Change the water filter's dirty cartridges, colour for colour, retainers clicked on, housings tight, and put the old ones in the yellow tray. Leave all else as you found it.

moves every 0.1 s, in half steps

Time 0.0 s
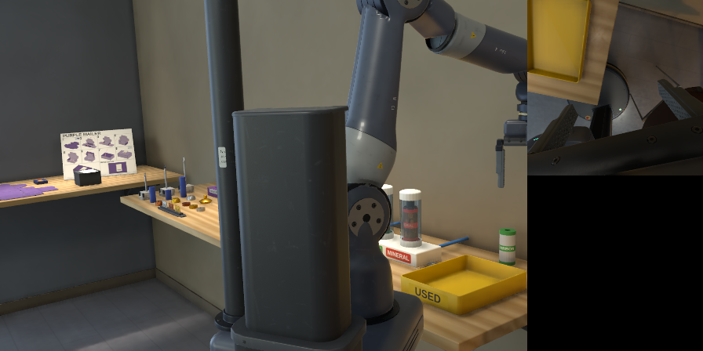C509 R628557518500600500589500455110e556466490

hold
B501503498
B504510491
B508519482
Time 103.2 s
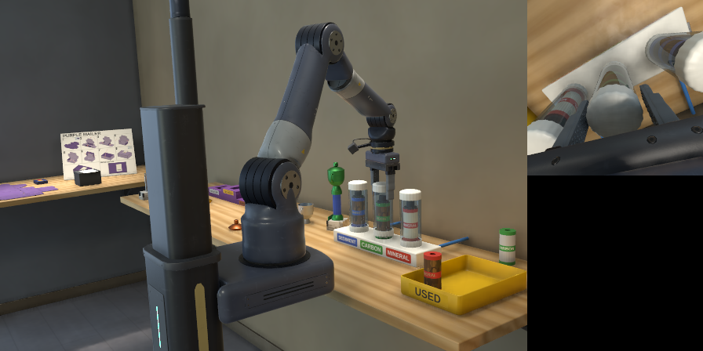C509 R580585647500600500465500594067e535478595

R499500497500618500500
R499500497500618500500
R501498498500616500500
R499498497502618501500
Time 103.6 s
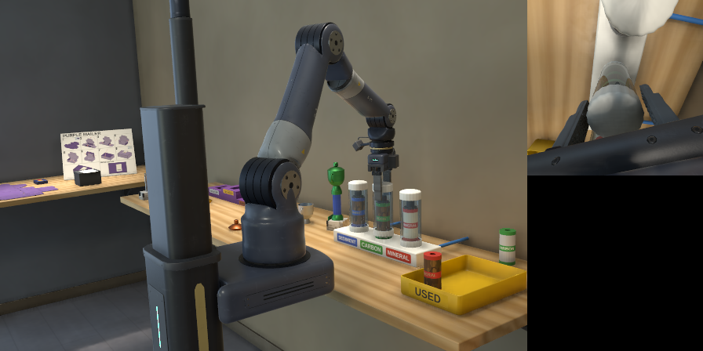C509 R580585647500600500559500581067e535478595

R499498497502618501500
R499498497499618502500
R500498500499608502460
R500500500500570500460
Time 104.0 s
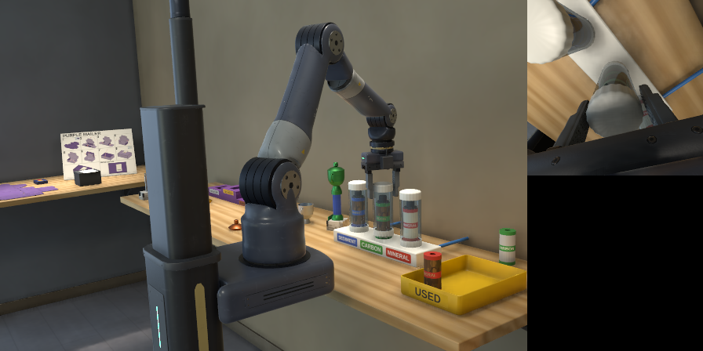C509 R580585647500600500600500508060e535478595

R499500497500524500460
R499500497500502500490
R499500497500490500490
R499498497500450500490
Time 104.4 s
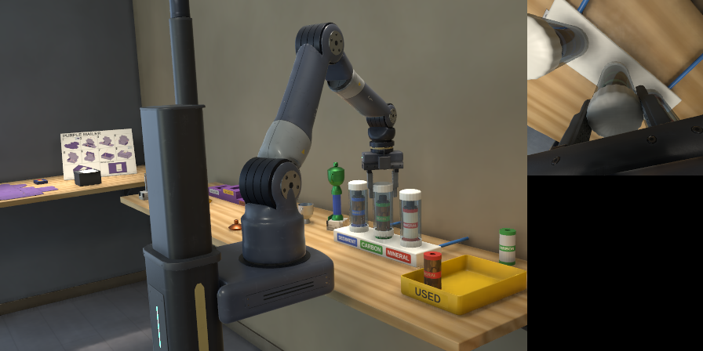C509 R580585647500600500600500500056e535478595

R499498497500406500500
R499496497501386498500
R499496497501382498500
R501496498501382498500
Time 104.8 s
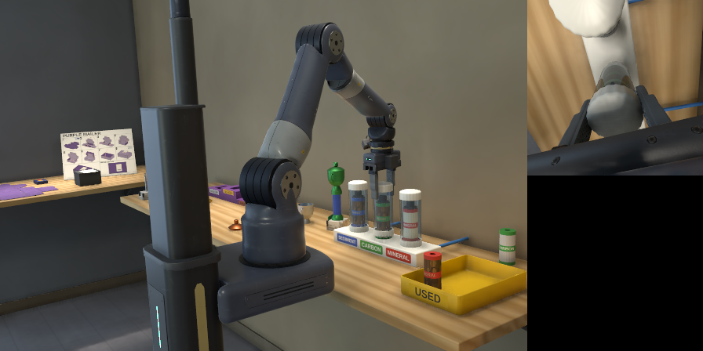C509 R580585647500600500571500571056e535478595

R501494498501384498500
R501494498501382498500
R501492498501390498500
R501492498503430499500
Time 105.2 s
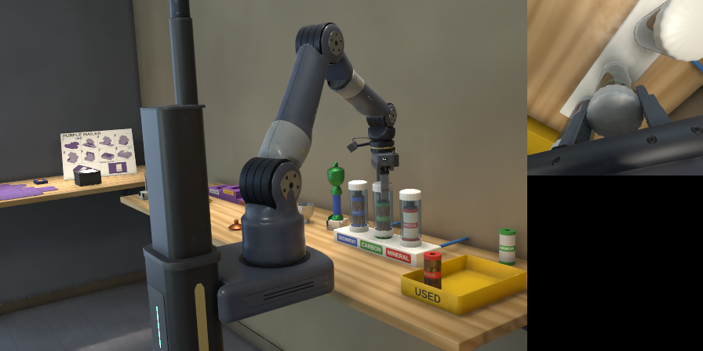C509 R580585647500600500493500600056e535478594

R499494497503474499500
R499500497500496500500
hold
hold
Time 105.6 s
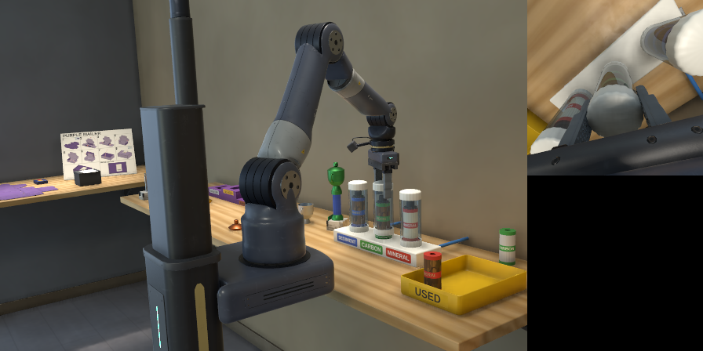C509 R580584647500600500482500598056e535478594

R499486497
R499468497
R499440497
R499416497
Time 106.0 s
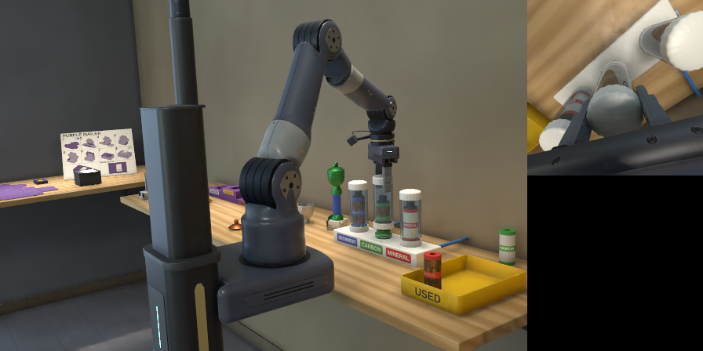C509 R580578647500600500482500598056e533476592

R499398497
R499396497
R499414497500504500500
R497440496500512500500
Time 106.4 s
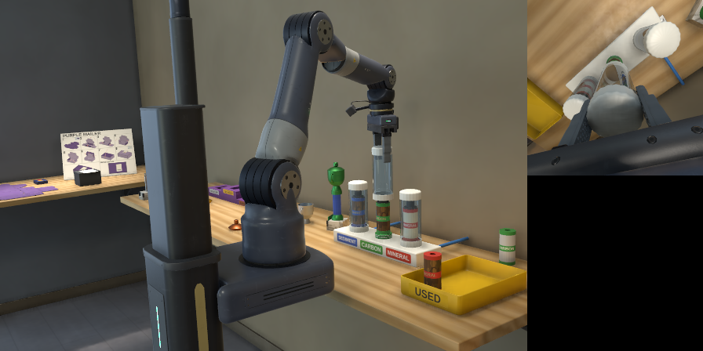C509 R580557646500600500484500599056e528472586

R492452485500538500500
R484456465500566500500
R471468441500588500500
R463488426499600502500
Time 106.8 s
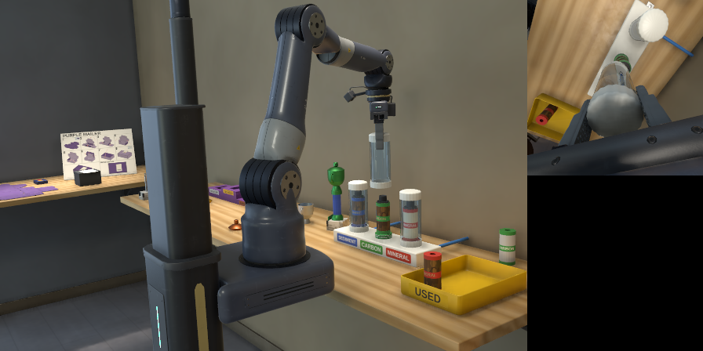C509 R577548640501600500528500596056e522468579

R463512426501606503500
R465536431499608502500
R474558445499606502500
R481574462500606500500
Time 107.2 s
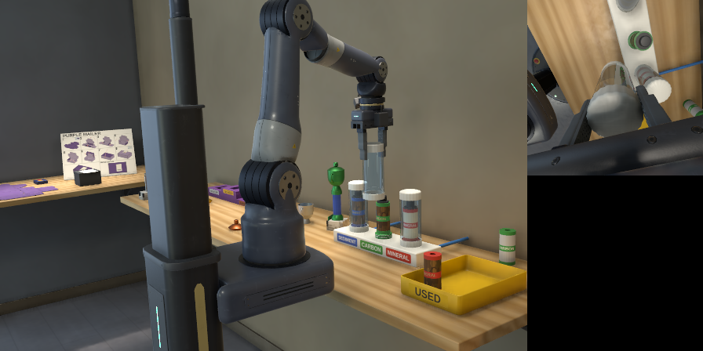C509 R570556625500600500589500546056e515465570

R488584474500606500500
R491588482500606500500
R495588488499606502500
R497586492499604502500
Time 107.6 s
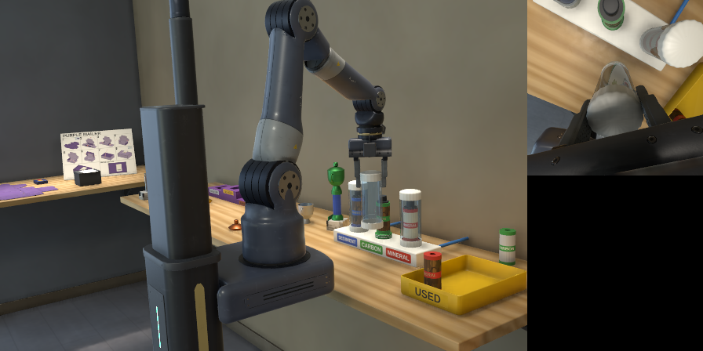C509 R568572621500600500598500479056e519466574

R498582495500600500500
R498572495501588498500
R499558497500558500500
R499548497502532501500
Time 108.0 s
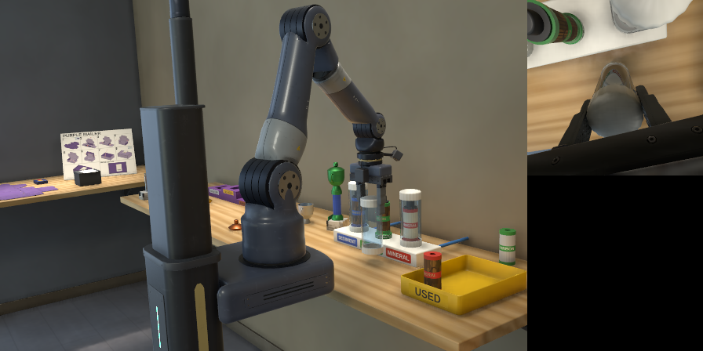C509 R567591620500600500559500419056e527470581

R498536499
R499526497500504500500
R501514498
hold
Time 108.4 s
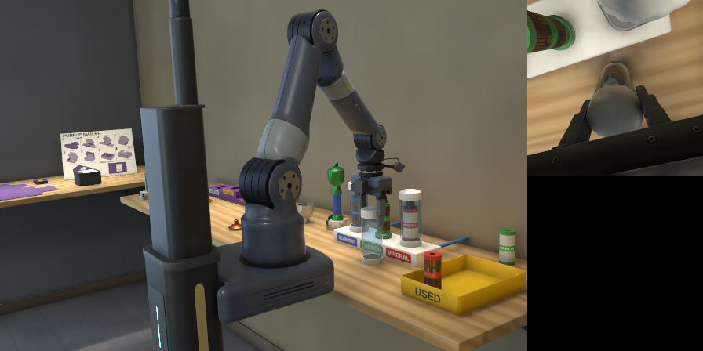C509 R567597620500600500554500416056e530472584

hold
R498500499501498498516
hold
R500498500500500500500
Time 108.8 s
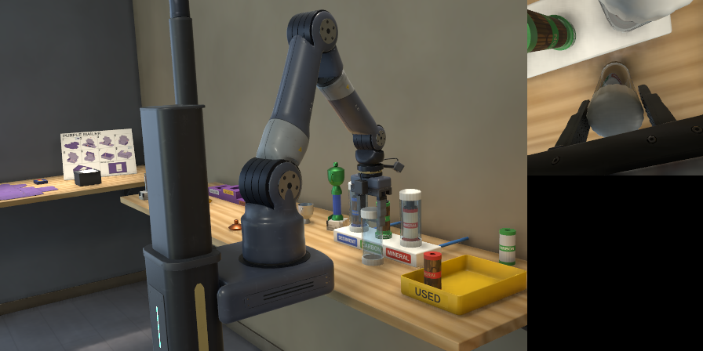C509 R567597620500600500555500416067e530472584

R501494498
R499480497
R499462497
R501436503
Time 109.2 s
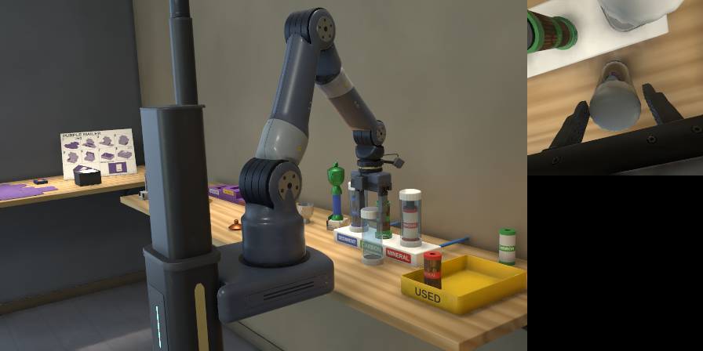C509 R567593620500600500555500416072e528471582

R507418513
R520424541
R538444572500500500461
R548472593
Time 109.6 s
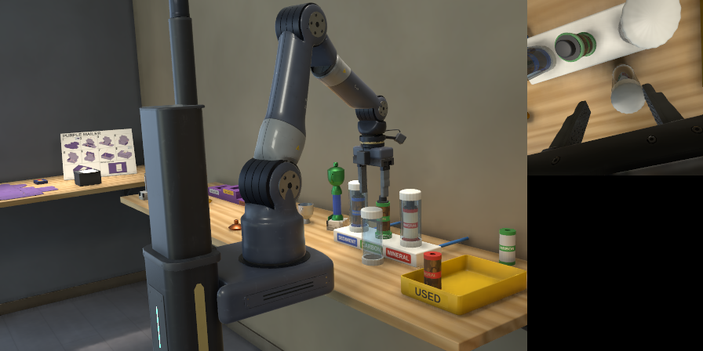C509 R570579627501600500555500416072e525469580

R549492598
R538522577
R523546547
R510552521
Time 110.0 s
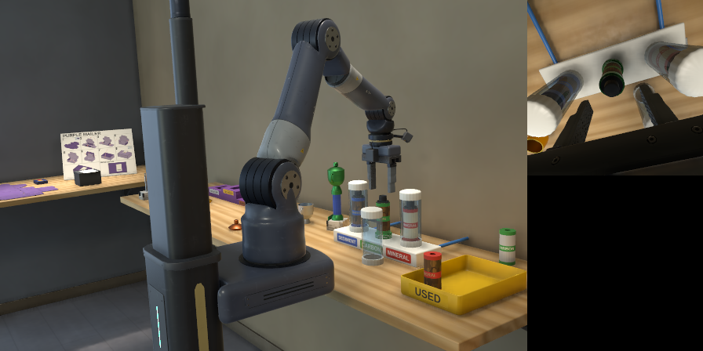C509 R580581646500600499555499416061e534477593

R503542504
R499522497
R499506497502500501460
R499500497502500501466
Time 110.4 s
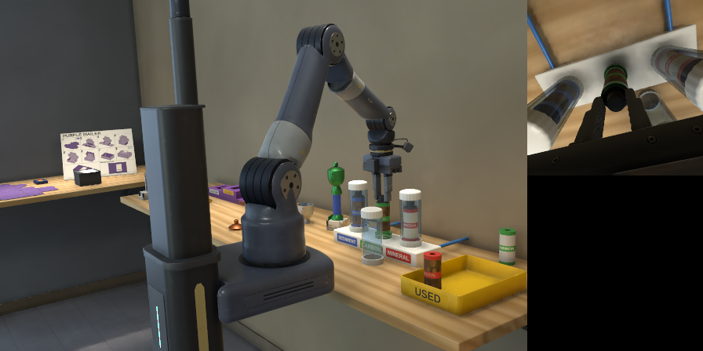C509 R580587647500600500555500416025e536479595

hold
hold
hold
hold
R498488499
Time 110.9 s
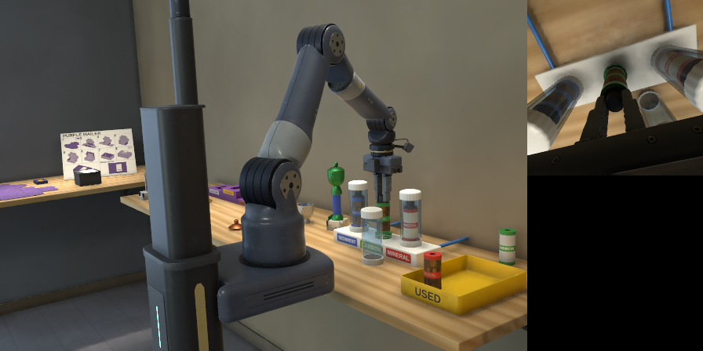C509 R580587647500600500554500416021e536479595

R498472499
R496442498
R490426497
R470450496
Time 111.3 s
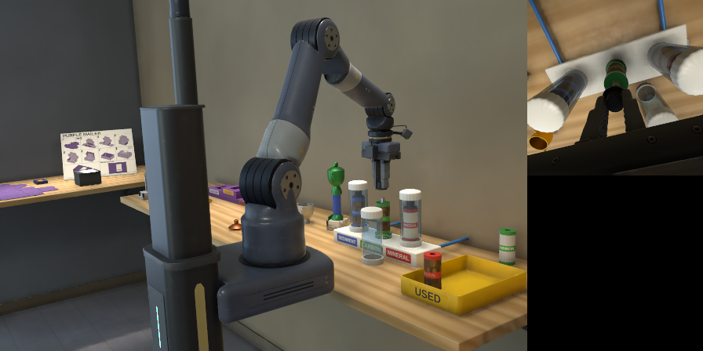C509 R579576647500600501555501416021e532476592

R450480497
R439510497
R439534497
R445542497
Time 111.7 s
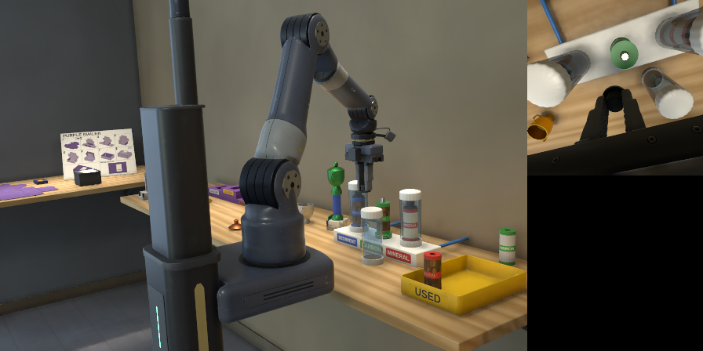C509 R566580646500600500555500416021e526473590

R454544497500500500500
R450564497
R444590497
R450608497
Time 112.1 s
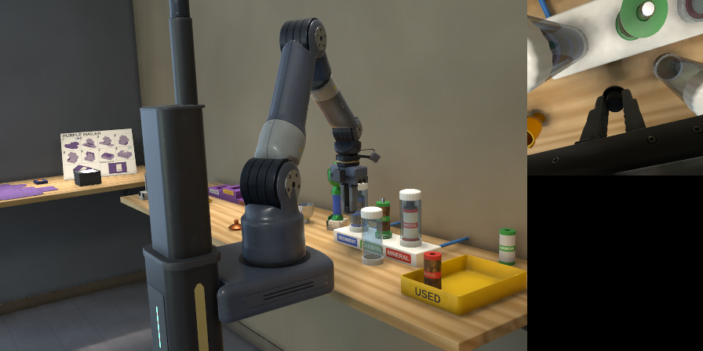C509 R556593646500600500555500416021e525475595

R466614496
R481610497
R490602497
R496570498
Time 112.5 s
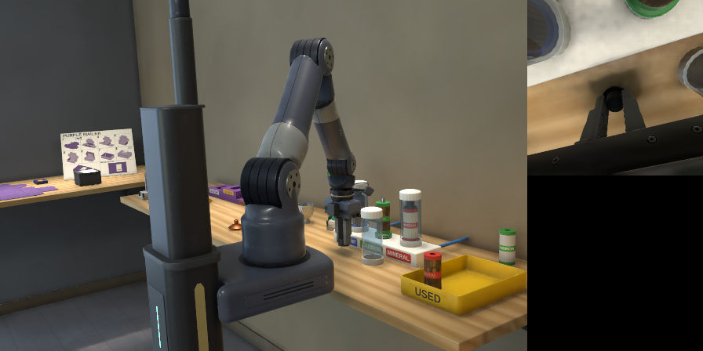C509 R551620646500600500555500416021e531486609

R499540497
R501518498
hold
hold
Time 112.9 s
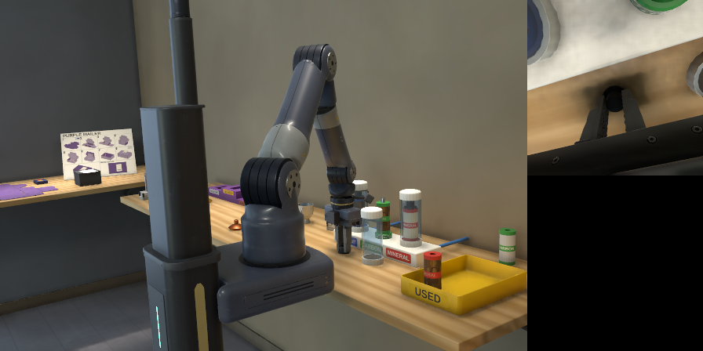C509 R551623646500600500555500416021e533489613

R499498497500500500513
hold
hold
R501494498
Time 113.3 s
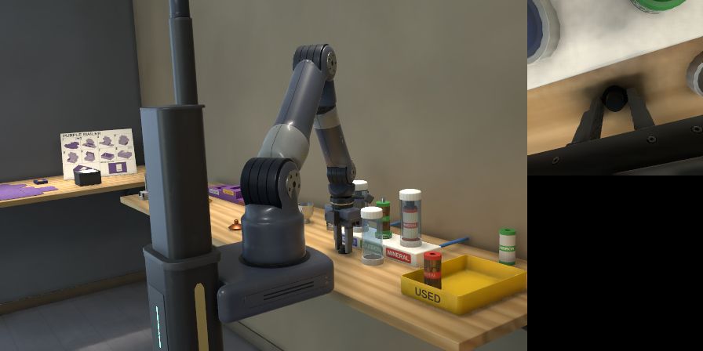C509 R551623645500600500555500416034e533489613

R501480498
R501462498
R503432499
R507402499
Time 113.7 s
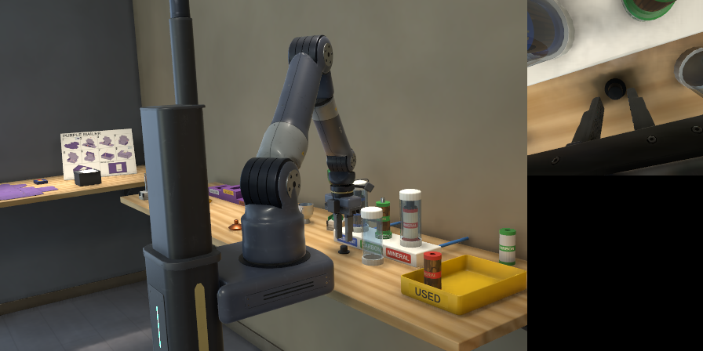C509 R551612646500600500555500416034e531484607

R519388498
R532390498
R549398500
R558412500500500500522
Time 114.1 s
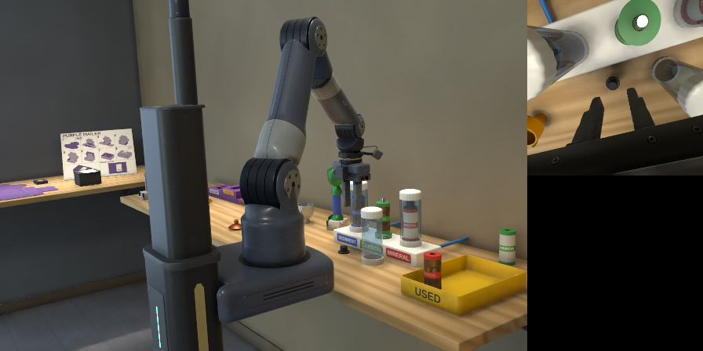C509 R560589646500600501555500416035e526475594

R552440499
R543462499
R551466501
R563468500
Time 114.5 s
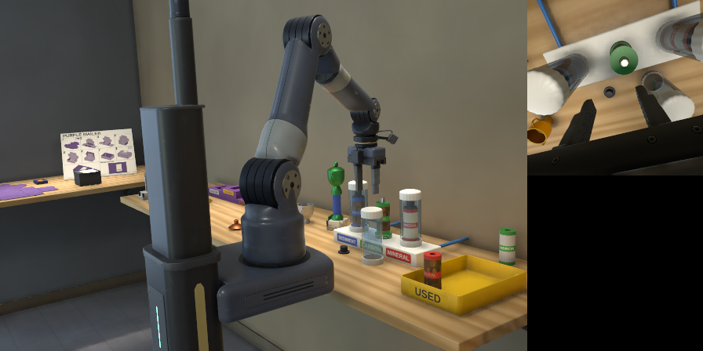C509 R571580646500600500555500416056e528474591

R564494498
R552526499
R530554499
R510570498
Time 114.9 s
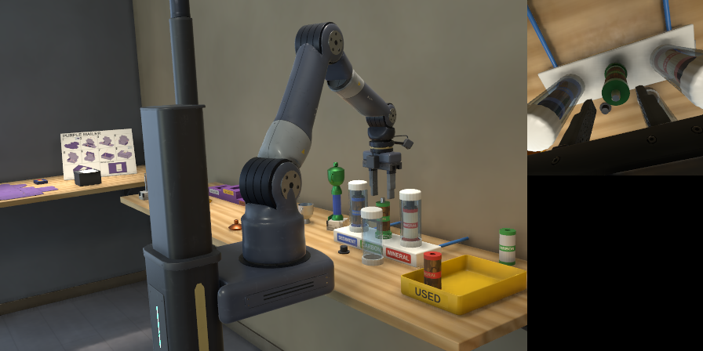C509 R580587647500600500554500416056e535478594

R501564498
R500542500
R499522497
R499506497500500500480
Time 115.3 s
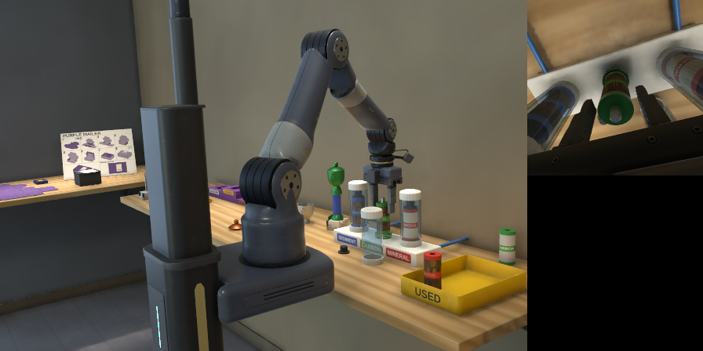C509 R580595647500600500555500416056e538482598

hold
hold
hold
hold
hold
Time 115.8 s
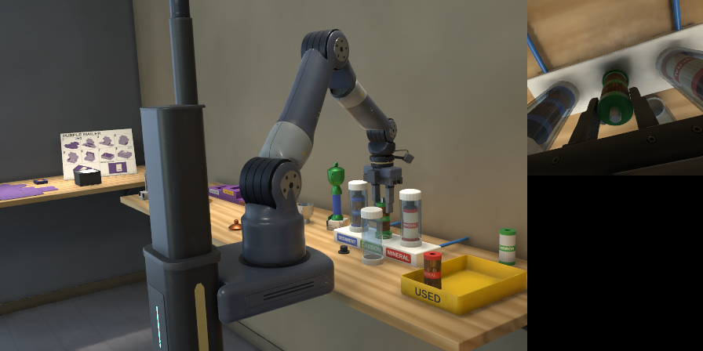C509 R580595647500600500555500416040e539482598

R498480499500500500495
R498458499
R499426497
R499400497
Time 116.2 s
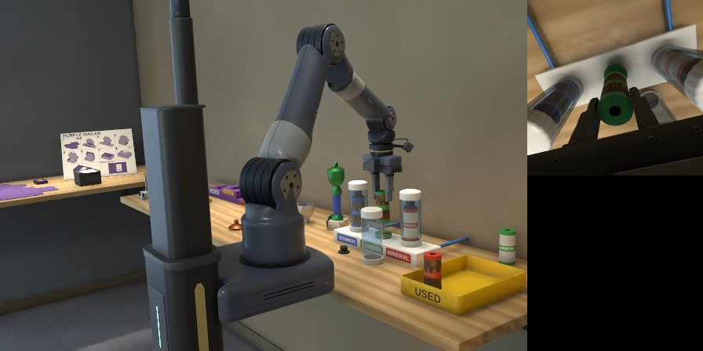C509 R580584647500600500555500416040e536479595

R499380497
R500382491
R510396467
R519420436
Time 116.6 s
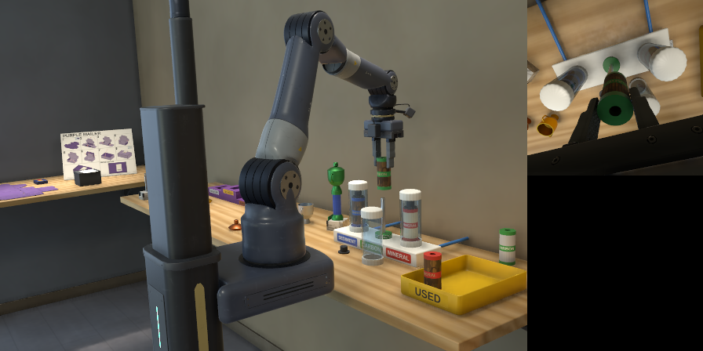C509 R581561642500600500555500416040e529472586

R528452407
R534478387
R536494382
R536500382
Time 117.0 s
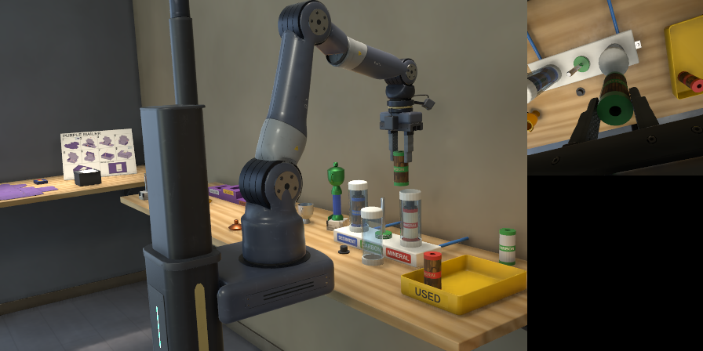C509 R589556619500600501554501416040e525468574

R538506378
R537510380
R536518382
R535532385
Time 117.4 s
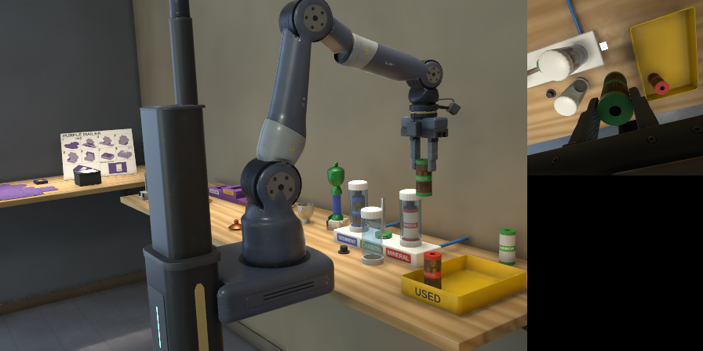C509 R596558597500600501554501416040e525467567

R533552393
R530570403
R524590420
R520604438
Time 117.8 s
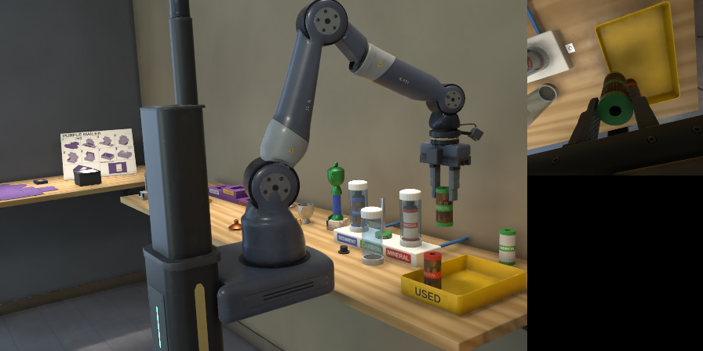C509 R603576575499600501555501416040e533469563

R512616457
R506618474
R504610488
R502596496
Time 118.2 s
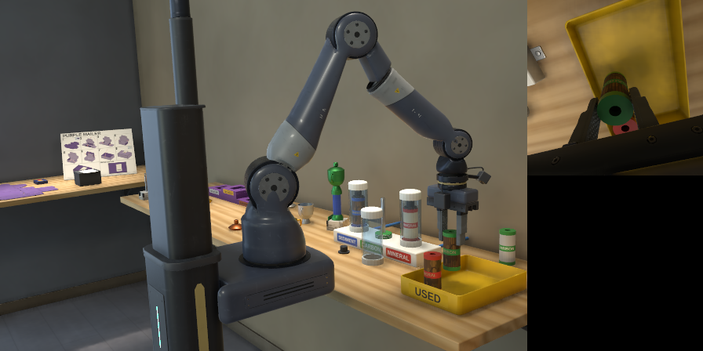C509 R605600570499600500555501416040e549477562

R498566499
R498538499
R498516499
hold
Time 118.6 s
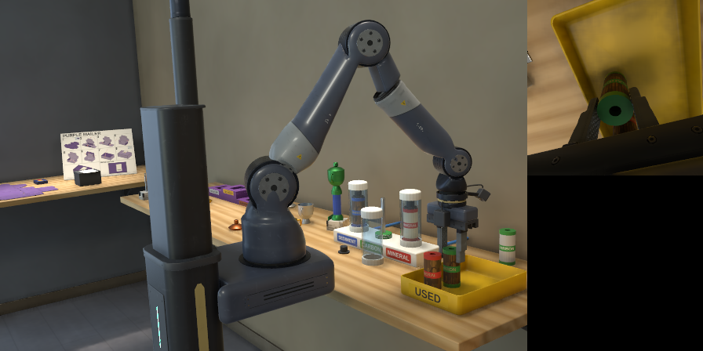C509 R605608570500600500555500416040e556481563

hold
R500498500501500498516
hold
hold
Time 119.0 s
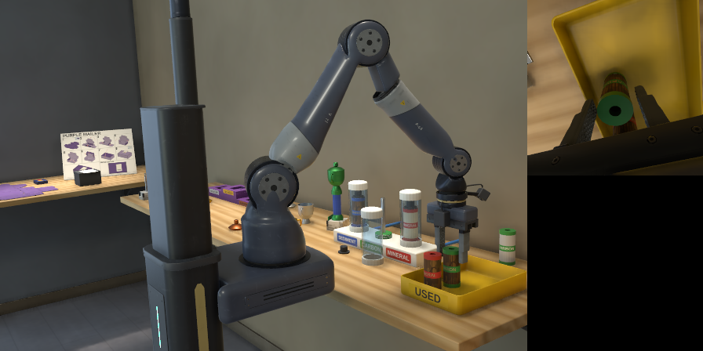C509 R605608570500600501555500416054e556481563

R498496499
R498482499
R500464500
R506438505501500498500
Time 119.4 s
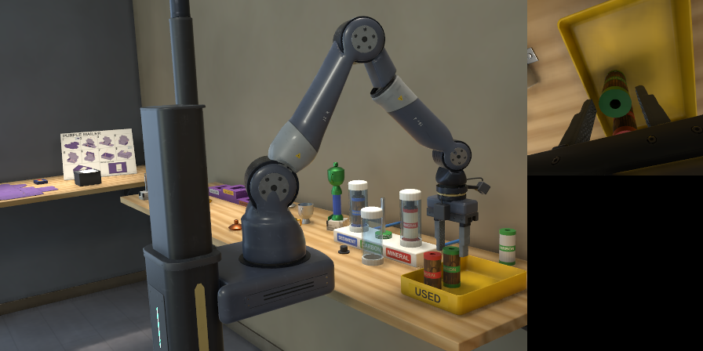C509 R605602570500600501555500416056e553479563

R518420513503500495500
R546430534504500491500
R572458554507500490514
R590486567508500488500
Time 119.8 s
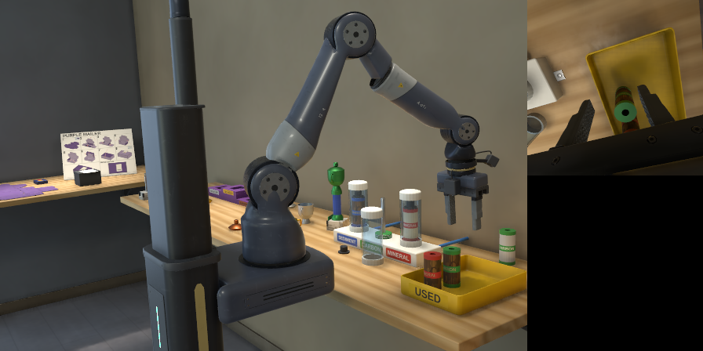C509 R617590579507600505554500416065e549477564

R595502570509500487500
R597510570509500487500
R598514573509500487500
R595514570508500488500
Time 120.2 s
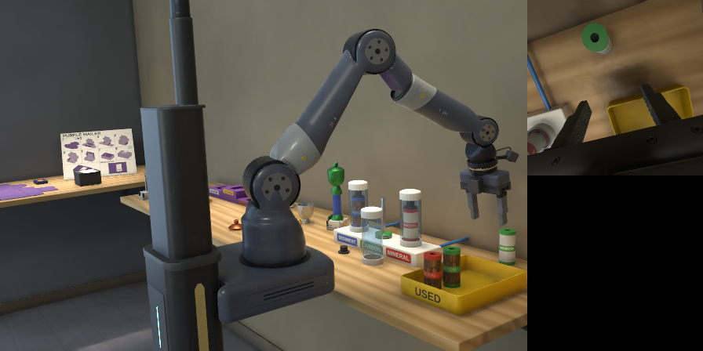C509 R638592595516598511555500416070e560486570

R587512563506500487500
R564508547505500489500
R539506530504500493500
R519502512
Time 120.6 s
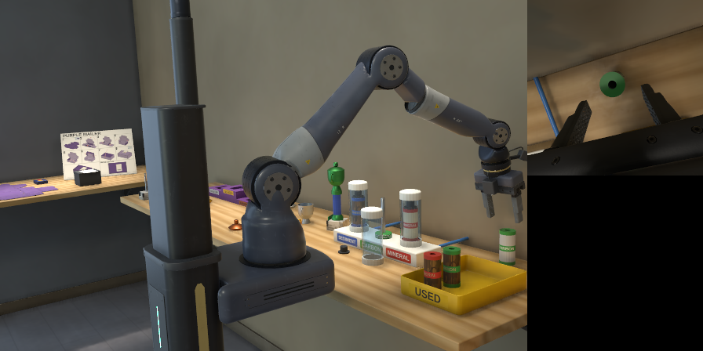C509 R650594604521597513555500416070e568494575

hold
hold
hold
R501510503
R504526506
